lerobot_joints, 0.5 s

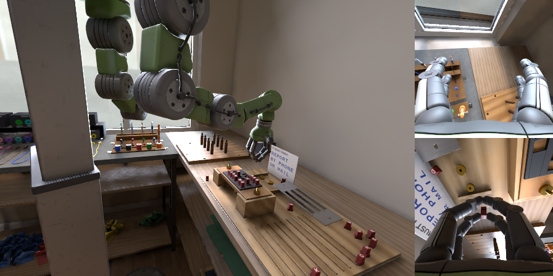R joints -4 -6 68 38 151 114 -1, 560 -127 120, 10 15 -98, -85 53 -1, 0, tips 18 -7 146, 18 5 146, -18 11 147, -18 -13 147. L joints 42 1 40 100 146 108 -106, 499 572 351, 59 52 -62, 78 -57 26, 126, tips 18 74 147, 18 -74 147, -18 -74 147, -18 74 147. Torso joints 760. Base. Camera -148 -575 425, 65 71 -27, 75 -66 5
{"right_j1.pos": -4.0, "right_j2.pos": -6.2, "right_j3.pos": 68.3, "right_j4.pos": 37.8, "right_j5.pos": 150.6, "right_j6.pos": 114.2, "right_j7.pos": -0.9, "right_grip.pos": 0, "right_thumb_x.pos": 18.4, "right_thumb_y.pos": -7.4, "right_thumb_z.pos": 146.1, "right_index_x.pos": 18.4, "right_index_y.pos": 5.5, "right_index_z.pos": 146.1, "right_middle_x.pos": -18.4, "right_middle_y.pos": 11.4, "right_middle_z.pos": 147.4, "right_ring_x.pos": -18.4, "right_ring_y.pos": -12.6, "right_ring_z.pos": 147.2, "left_j1.pos": 42.1, "left_j2.pos": 1.3, "left_j3.pos": 39.7, "left_j4.pos": 99.9, "left_j5.pos": 146.0, "left_j6.pos": 107.9, "left_j7.pos": -105.7, "left_grip.pos": 100, "left_thumb_x.pos": 18.4, "left_thumb_y.pos": 74.0, "left_thumb_z.pos": 146.6, "left_index_x.pos": 18.4, "left_index_y.pos": -74.1, "left_index_z.pos": 146.5, "left_middle_x.pos": -18.4, "left_middle_y.pos": -74.1, "left_middle_z.pos": 146.5, "left_ring_x.pos": -18.4, "left_ring_y.pos": 74.1, "left_ring_z.pos": 146.5, "t1.pos": 759.5, "forward.pos": 0.0, "left.pos": 0.0, "turn_left.pos": 0.0}

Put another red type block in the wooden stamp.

{"right_j1.pos": -3.6, "right_j2.pos": -15.5, "right_j3.pos": 82.2, "right_j4.pos": 29.6, "right_j5.pos": 145.3, "right_j6.pos": 125.0, "right_j7.pos": -68.3, "right_grip.pos": 0, "right_thumb_x.pos": 18.4, "right_thumb_y.pos": -4.9, "right_thumb_z.pos": 145.5, "right_index_x.pos": 18.4, "right_index_y.pos": 1.8, "right_index_z.pos": 144.8, "right_middle_x.pos": -18.4, "right_middle_y.pos": 3.6, "right_middle_z.pos": 144.9, "right_ring_x.pos": -18.4, "right_ring_y.pos": -4.5, "right_ring_z.pos": 144.1, "left_j1.pos": 42.1, "left_j2.pos": 1.3, "left_j3.pos": 39.7, "left_j4.pos": 99.8, "left_j5.pos": 146.0, "left_j6.pos": 107.9, "left_j7.pos": -105.7, "left_grip.pos": 100, "left_thumb_x.pos": 18.4, "left_thumb_y.pos": 74.0, "left_thumb_z.pos": 146.6, "left_index_x.pos": 18.4, "left_index_y.pos": -74.1, "left_index_z.pos": 146.5, "left_middle_x.pos": -18.4, "left_middle_y.pos": -74.1, "left_middle_z.pos": 146.5, "left_ring_x.pos": -18.4, "left_ring_y.pos": 74.1, "left_ring_z.pos": 146.5, "t1.pos": 759.4, "forward.pos": 0.0, "left.pos": 0.0, "turn_left.pos": 0.0}
